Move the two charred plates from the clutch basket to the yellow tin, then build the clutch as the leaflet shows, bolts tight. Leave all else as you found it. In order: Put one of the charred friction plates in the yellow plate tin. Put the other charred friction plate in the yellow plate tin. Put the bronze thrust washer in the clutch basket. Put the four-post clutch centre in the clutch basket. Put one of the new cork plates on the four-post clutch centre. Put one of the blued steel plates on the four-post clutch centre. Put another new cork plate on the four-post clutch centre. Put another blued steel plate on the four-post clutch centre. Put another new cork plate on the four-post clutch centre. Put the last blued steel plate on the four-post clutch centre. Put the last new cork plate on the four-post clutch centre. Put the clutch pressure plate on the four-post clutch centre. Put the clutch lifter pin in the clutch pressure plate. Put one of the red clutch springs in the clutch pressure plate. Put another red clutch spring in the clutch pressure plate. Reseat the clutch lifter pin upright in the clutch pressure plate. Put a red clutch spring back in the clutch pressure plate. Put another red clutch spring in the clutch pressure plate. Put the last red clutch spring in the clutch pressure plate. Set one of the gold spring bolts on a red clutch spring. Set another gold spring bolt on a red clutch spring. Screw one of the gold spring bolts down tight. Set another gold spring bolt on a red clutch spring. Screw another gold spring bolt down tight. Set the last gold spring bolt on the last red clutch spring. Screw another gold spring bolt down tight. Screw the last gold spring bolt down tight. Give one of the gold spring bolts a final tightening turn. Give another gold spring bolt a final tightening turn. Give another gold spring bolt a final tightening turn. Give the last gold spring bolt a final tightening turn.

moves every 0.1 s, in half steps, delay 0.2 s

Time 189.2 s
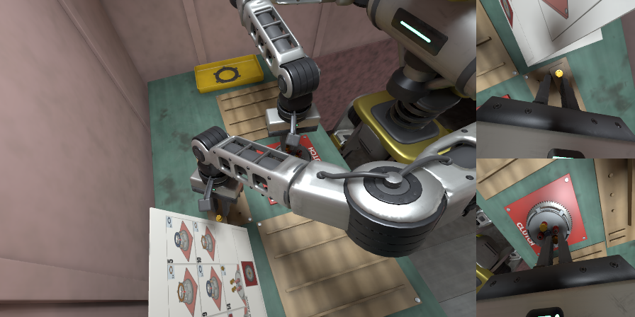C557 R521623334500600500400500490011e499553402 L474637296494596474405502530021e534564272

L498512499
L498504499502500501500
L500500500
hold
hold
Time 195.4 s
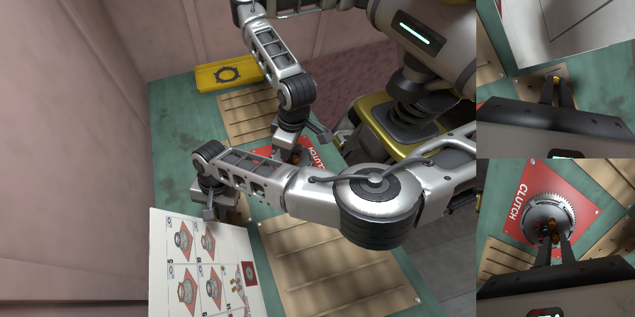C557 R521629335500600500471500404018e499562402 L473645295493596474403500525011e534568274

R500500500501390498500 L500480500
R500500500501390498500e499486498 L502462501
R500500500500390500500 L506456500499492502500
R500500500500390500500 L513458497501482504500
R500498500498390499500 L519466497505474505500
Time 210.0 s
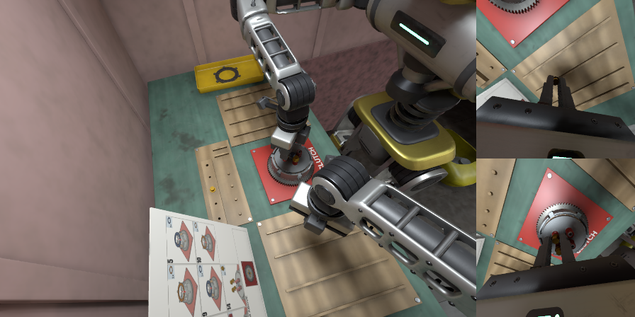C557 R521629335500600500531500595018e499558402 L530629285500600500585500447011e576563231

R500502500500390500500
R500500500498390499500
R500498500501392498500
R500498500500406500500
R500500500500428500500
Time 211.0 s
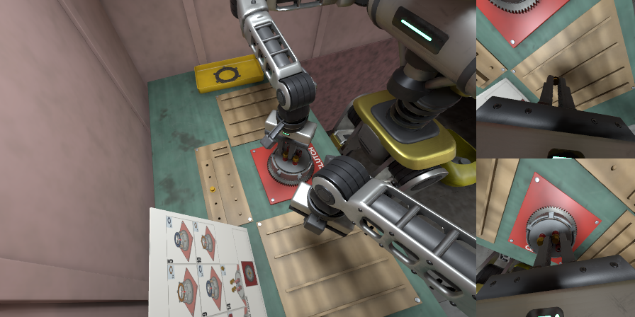C557 R521629335500600500413500549018e499556401 L530629285500600500585500447011e576562232

hold
hold
R500500500500508500500
R500500500500546500500
R500500500500586500500e502498501
R500500500500602500500
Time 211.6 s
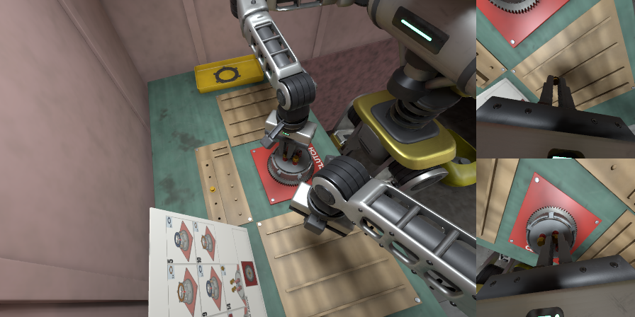C557 R521629335500600500416500555011e499557401 L530629285500600500585500447011e576562232

R500500500500606500500
R500500500500608500500
R500500500500608500500
R500500500500606500500
R500500500500606500500
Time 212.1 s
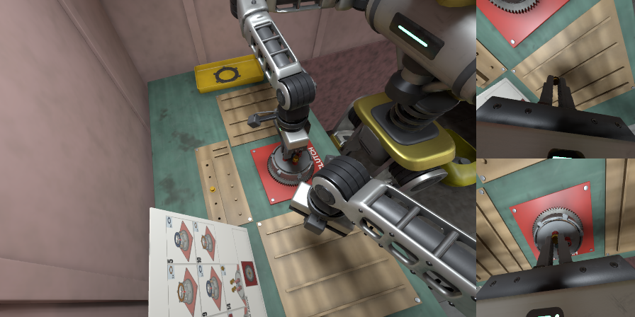C557 R520629335500600500498500600011e499557402 L530629285500600500585500447011e576564231

R500500500502608501500
R500500500502608501500
R500500500500606500500
R500500500500606500500
R500500500500608500500e499498498
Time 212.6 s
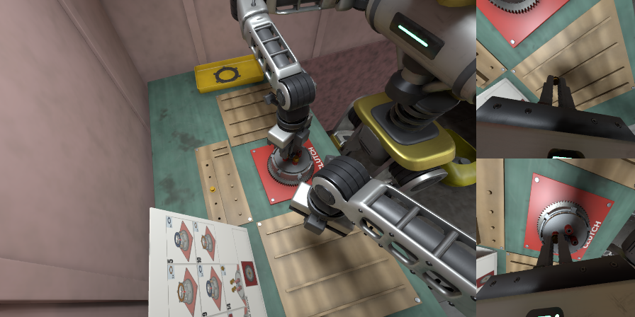C557 R521629335500600500583500555011e499559402 L530629285500600500585500447011e576564231

R501500498500608500500
R501500498500606500500
R500500500500606500500
R500500500500608500500
R500500500500608500500
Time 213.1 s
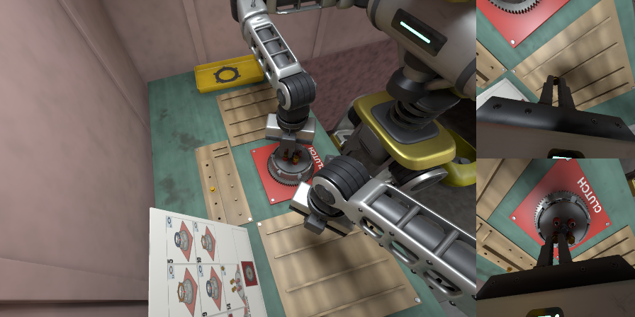C557 R521629335500600500591500460011e499560402 L530630286500600500585500447011e576563231

R500500500502606501500
R498500499502606501500e500504500
R500500500500608500500
R500500500500608500500e501504498
R500500500500606500500
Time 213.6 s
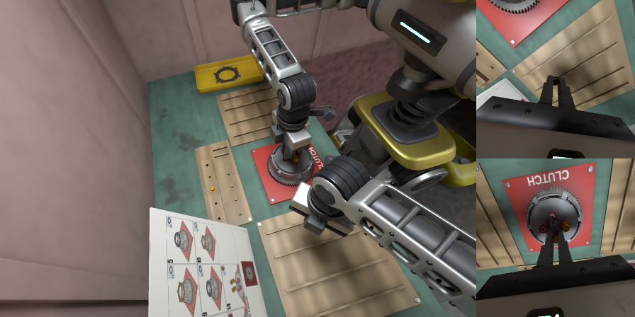C557 R521630335500600500515500401011e499562403 L530629285500600500585500447011e576562232

R500500500500606500500
R500500500500608500500
R500500500500600500500e500502500
R500500500500562500500
R500500500500522500500
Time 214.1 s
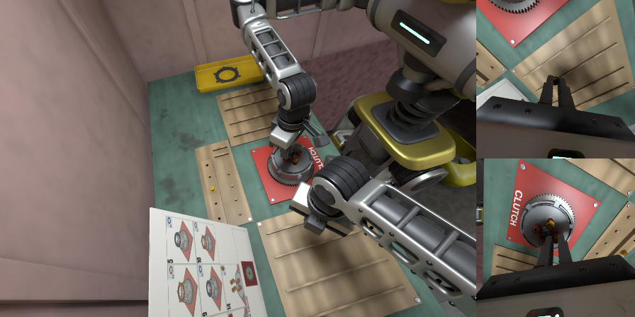C557 R521630335500600500419500441011e499563403 L530629285500600500585500447011e576563231

hold
hold
R500500500500500500510
R500500500500500500507
hold
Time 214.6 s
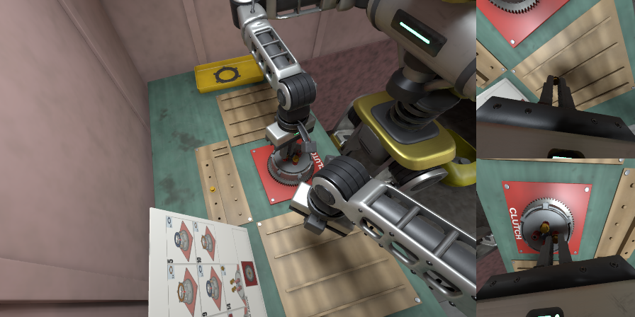C557 R521630335500600500414500449012e499563403 L530629285500600500585500447011e576563231

hold
R500500500500474500500
R500500500501430498500
R500500500501402498500
R500500500500392500500
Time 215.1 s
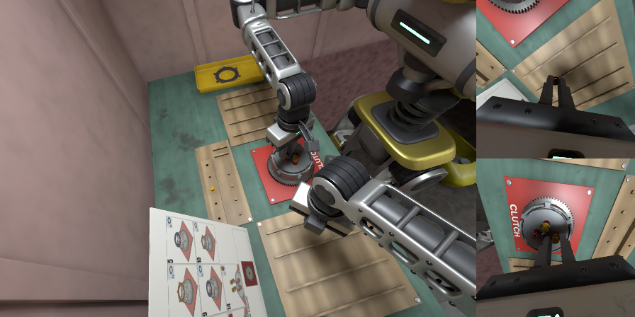C557 R521630335500600500436500424018e499563403 L530629285500600500585500447011e576563231

R500500500500390500500
R500500500500390500500
R500500500498390499500e500490500
R500500500498388499500
R500500500500390500500
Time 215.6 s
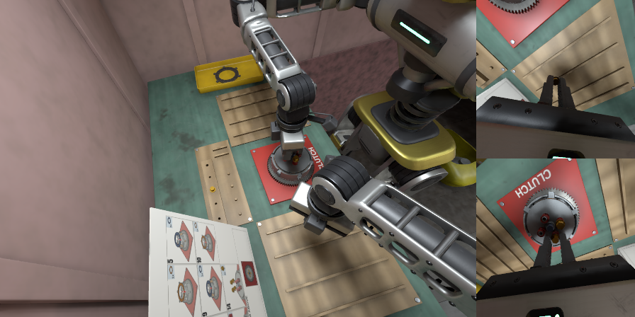C557 R521630335500600500522500403018e499561402 L530629285500600500585500447011e576563231

R500500500500390500500
R500500500500414500500
R500500500500456500500
R500500500500486500500
hold
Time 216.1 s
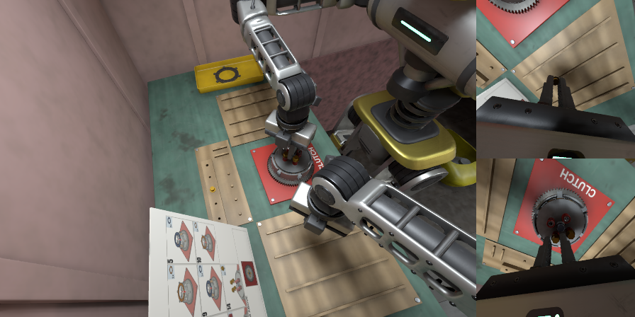C557 R521630335500600500586500449018e499560402 L530629285500600500585500447011e576562232

R500500500500500500500
R500500500500500500482
hold
hold
hold
R500500500500508500500
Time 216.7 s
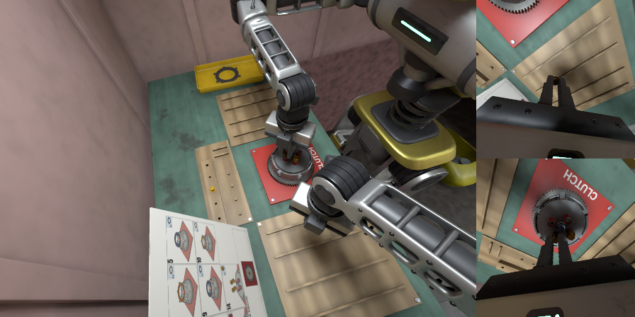C557 R521630335500600500587500451011e499560402 L530629285500600500585500447011e576562232

R500500500500544500500
R500500500500582500500
R500500500500600500500e500502500
R500500500500604500500
R500500500500604500500
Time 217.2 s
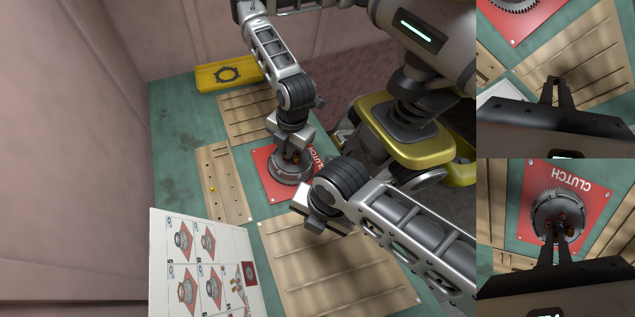C557 R521630335500600500560500420011e499561402 L530629285500600500585500447011e576563231

R500500500500604500500
R500500500502606501500
R500500500502606501500
R500500500500604500500e500498500
R500500500500598500500
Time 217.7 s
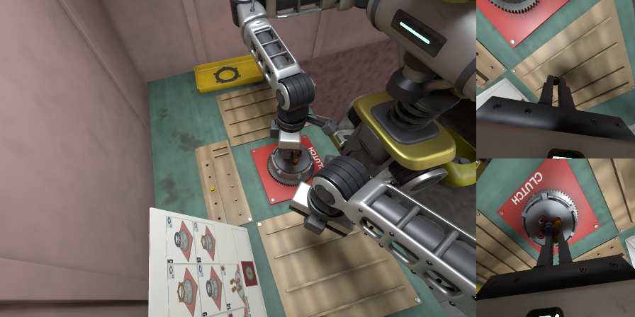C557 R521630335500600500466500406011e499563403 L530629285500600500585500447011e576563231

R500500500502562501500
R501500498502522501500
hold
hold
R500500500500500500510
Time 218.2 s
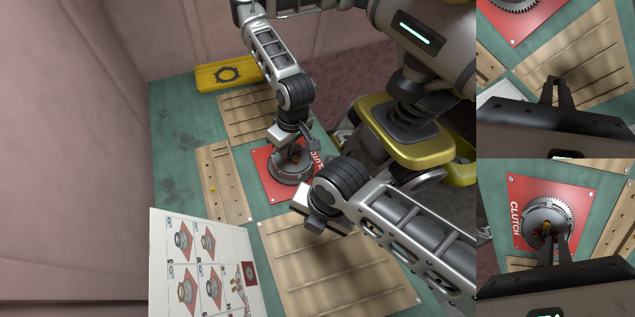C557 R521630335500600500421500439011e499563402 L530629285500600500585500447011e576563231

R500500500500500500507
hold
hold
R500500500 L501500502
L512498508
R500496500 L530494519502500499500
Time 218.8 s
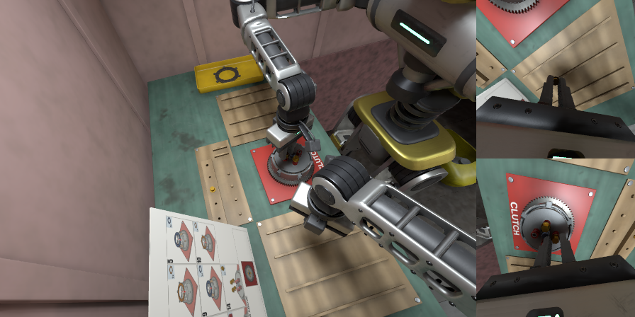C557 R521630335500600500421500439018e499563402 L530629285500600500585500447011e576563231

R500482500 L551486539505500497500
R494472498500500500503 L568482560508500494500
R475474493500498500500 L570478576510500493500
R452482485500496500500 L562476584510500493500e460494516
R428496476500494500500 L541476590513500491500
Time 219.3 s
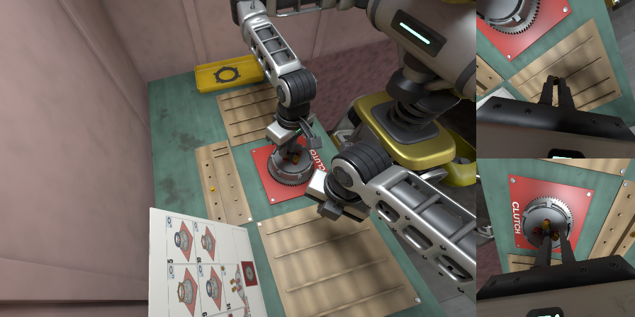C557 R518625334500600500421500439021e499560403 L544626298503600506585500448011e576563232

R410510471500494500500 L519478595513500491500
R405520469500494500500 L490480597513500491500
R405524469500492500500 L464482594513500491500
R407528470500492500500 L441488585512500493500
R407532470498492501500 L429496578512500495500
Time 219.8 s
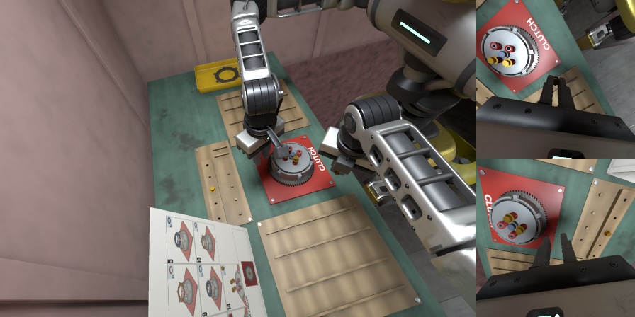C557 R498627327500600501424501435021e500562397 L547620321510598515585499448011e555564244

R407534470498492501500 L433508560509500496500
R410536471499494502500 L447518541507500498500
R424534475499494502500 L470526519
R441532480 L488528505
R466528488499498502500 L498516499
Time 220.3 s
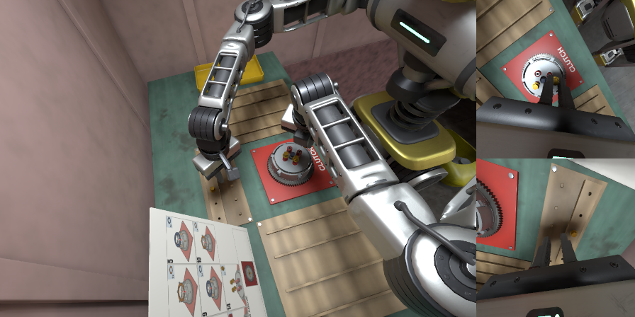C557 R473635320501600500429501430021e505569381 L531622338515596523585499447011e544568256

R485522494
hold
R499504498 L500500500
hold
hold
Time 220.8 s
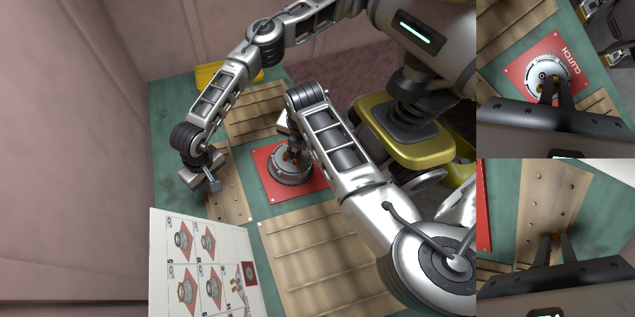C557 R466641317500600500430500429021e508572374 L531625338515596523585500447011e544569256

hold
L500504500e498492501
L501508502e498494499
L501508502e500504500
L500506500
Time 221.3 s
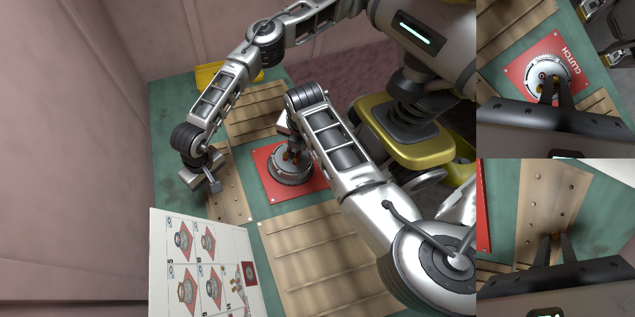C557 R466641317500600500430500429021e508572374 L531626338515596523585500447011e544568256

L500506500
L500508500
L500506500
L500506500
hold
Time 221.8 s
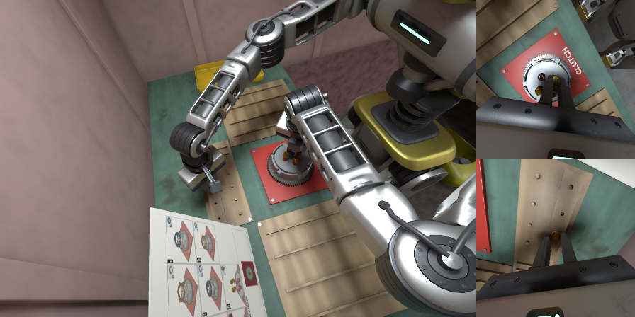C557 R466641317500600500430500429021e508572374 L531627338515596523585500447011e544570257

hold
hold
R500510500500496500500 L500502500
R500520500500492500500 L500506500
R502520501
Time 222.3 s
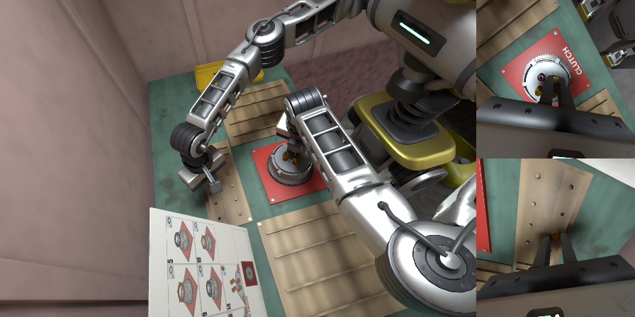C557 R466641317500600500431500428021e509572374 L531628338515596523585500447011e544570257

R501514498 L500502500500500500510
L500500500500500500507
R500502500500500500479
L498500499497500503500
L498500499492500506500
